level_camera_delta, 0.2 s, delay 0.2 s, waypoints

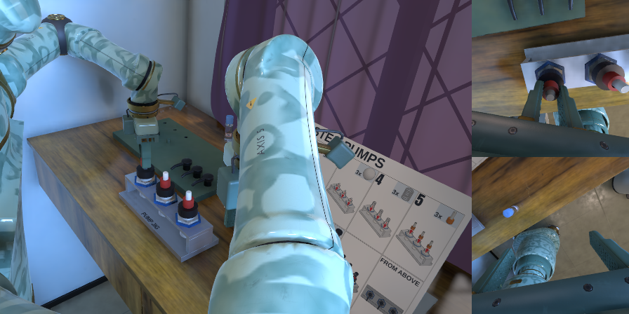R 46 331 359, 0 100 0, 39 0 -92, 110. L -176 491 813, 0 100 1, 34 1 -94, 22. Base. Camera 614, 4 50 87, 100 -8 0

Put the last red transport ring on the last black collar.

R500500500 L500507500499500500509 B500500500
